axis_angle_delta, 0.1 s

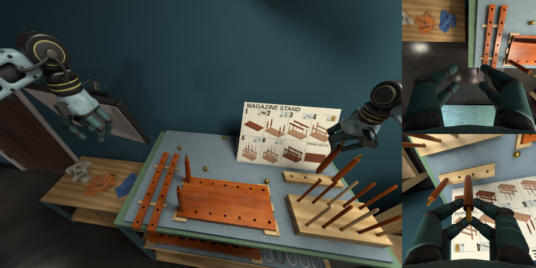R 578 -428 1040, 21 -5 -98, 19 98 0, 11, tips 19 -14 130, 19 13 131, -19 6 128, -19 -4 127. L 432 370 1127, 0 0 -100, 0 -100 0, 39, tips 19 27 131, 19 -27 131, -19 -27 131, -19 27 131. Base. Head 7 41. Camera 137 11 1419, 75 10 -66, 13 -99 0

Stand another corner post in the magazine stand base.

right position: -1.7 6.4 -0.3; rotation: 0.04 0.06 1.00 10.6; gripper: 0.0; thumb: 0.0 2.1 -1.1; index: 0.0 -3.3 -2.0; middle: 0.0 -2.3 -1.4; ring: 0.0 2.3 -1.5
left position: 0.0 0.0 0.0; gripper: 3.9; thumb: 0.0 0.1 0.0; index: 0.0 0.0 0.0; middle: 0.0 0.0 0.0; ring: 0.0 0.0 0.0
base: 0.0 0.0 0.0
